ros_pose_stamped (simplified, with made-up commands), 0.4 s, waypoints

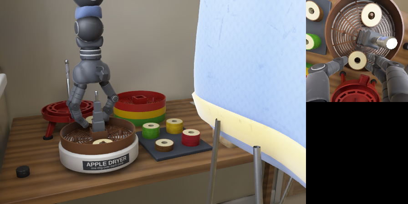R 687 157 102, 0 0 -100, -12 99 0, 49, tips 0 -36 176, 15 36 178, -15 34 177. Base. Camera -141 389 400, 85 -44 -28, -46 -89 0
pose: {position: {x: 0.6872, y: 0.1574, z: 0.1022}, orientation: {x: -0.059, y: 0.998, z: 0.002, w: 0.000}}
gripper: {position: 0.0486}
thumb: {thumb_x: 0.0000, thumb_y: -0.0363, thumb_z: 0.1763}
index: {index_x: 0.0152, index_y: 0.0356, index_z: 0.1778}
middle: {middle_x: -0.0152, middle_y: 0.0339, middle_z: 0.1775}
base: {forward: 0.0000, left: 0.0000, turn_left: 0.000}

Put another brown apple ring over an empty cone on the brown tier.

pose: {position: {x: 0.6872, y: 0.1577, z: 0.0862}, orientation: {x: -0.059, y: 0.998, z: 0.003, w: 0.001}}
gripper: {position: 0.0336}
thumb: {thumb_x: 0.0000, thumb_y: -0.0316, thumb_z: 0.1751}
index: {index_x: 0.0152, index_y: 0.0323, index_z: 0.1771}
middle: {middle_x: -0.0152, middle_y: 0.0314, middle_z: 0.1769}
base: {forward: 0.0000, left: -0.0001, turn_left: 0.000}
